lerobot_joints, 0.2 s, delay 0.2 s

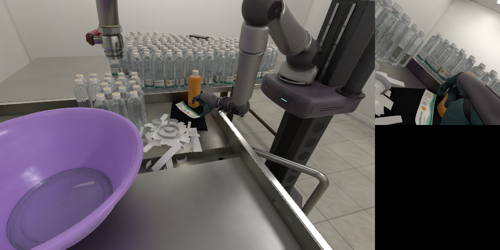R joints -19 64 -11 127 71 -67 14, 423 -147 80, 28 -52 -81, 38 -71 59, 41, tips 15 8 124, 15 85 126, 6 43 74, -10 40 66, -21 39 59. Torso joints 700. Camera 687 613 530, -23 -79 -57, -97 25 4
{"j1.pos": -19.4, "j2.pos": 63.8, "j3.pos": -10.5, "j4.pos": 127.3, "j5.pos": 70.9, "j6.pos": -67.0, "j7.pos": 13.8, "grip.pos": 43, "thumb_x.pos": 15.1, "thumb_y.pos": 8.0, "thumb_z.pos": 124.4, "index_x.pos": 15.1, "index_y.pos": 85.4, "index_z.pos": 125.7, "middle_x.pos": 6.4, "middle_y.pos": 43.4, "middle_z.pos": 73.8, "ring_x.pos": -9.7, "ring_y.pos": 40.3, "ring_z.pos": 65.8, "little_x.pos": -21.0, "little_y.pos": 39.3, "little_z.pos": 59.3, "t1.pos": 700.4}

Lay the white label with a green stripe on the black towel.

{"j1.pos": -20.3, "j2.pos": 42.0, "j3.pos": -13.9, "j4.pos": 133.3, "j5.pos": 73.1, "j6.pos": -62.6, "j7.pos": -2.6, "grip.pos": 43, "thumb_x.pos": 15.1, "thumb_y.pos": 8.4, "thumb_z.pos": 124.3, "index_x.pos": 15.2, "index_y.pos": 86.0, "index_z.pos": 126.2, "middle_x.pos": 6.4, "middle_y.pos": 43.5, "middle_z.pos": 73.9, "ring_x.pos": -9.8, "ring_y.pos": 40.4, "ring_z.pos": 65.7, "little_x.pos": -20.7, "little_y.pos": 39.7, "little_z.pos": 59.1, "t1.pos": 700.4}
